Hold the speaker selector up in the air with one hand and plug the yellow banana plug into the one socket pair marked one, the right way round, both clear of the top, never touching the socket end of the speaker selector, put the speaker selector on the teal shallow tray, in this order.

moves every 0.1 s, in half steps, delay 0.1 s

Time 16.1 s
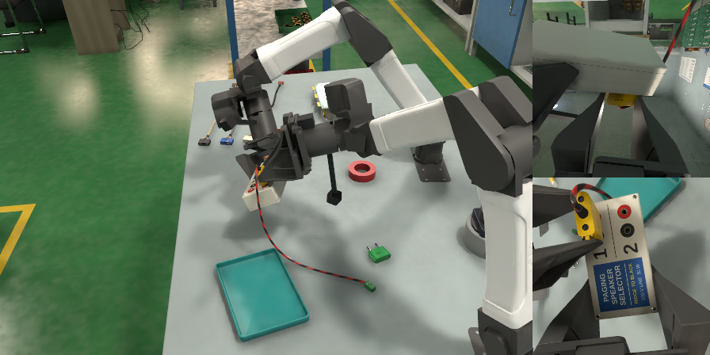C536 R491646450519571432408538513065 L486632442403522508489486402037

L527588476459510479500
L524576466485496478500
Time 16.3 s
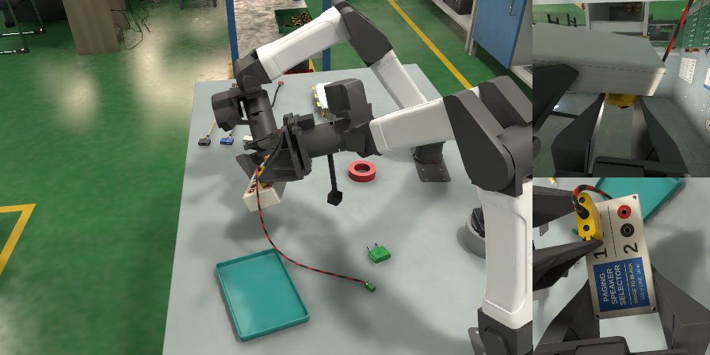C536 R490646450519570432408538513065 L486632443403522510486482403037

L529592474466504476500
L532602482441520480500
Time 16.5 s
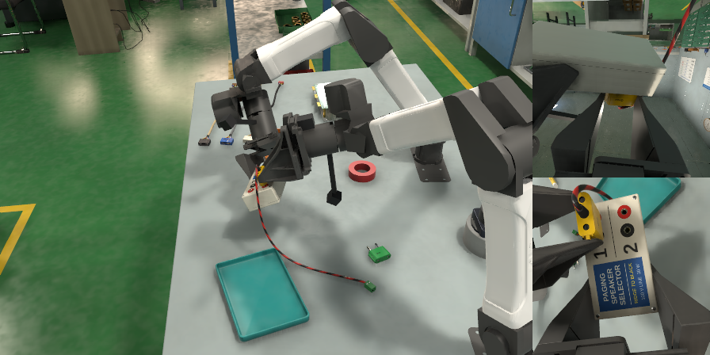C536 R490645450519570431408538513065 L486632442403522508489487402037

L527588474459510479500
L524578466483496476500
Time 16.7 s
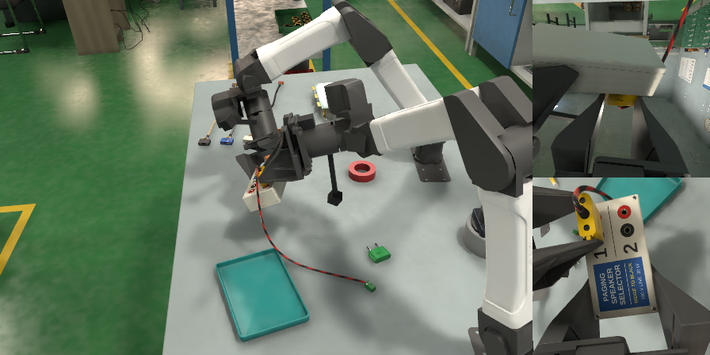C536 R490645450519570431408538513065 L487632442403522509487482402037

L529592474466506476500
L532602485443520480500
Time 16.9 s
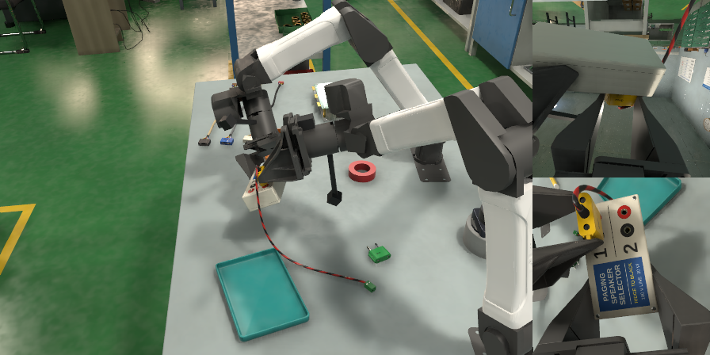C536 R491645450519570431408538513065 L486632441403523508489486402037

L525586478459510481500
L522576471483496478500
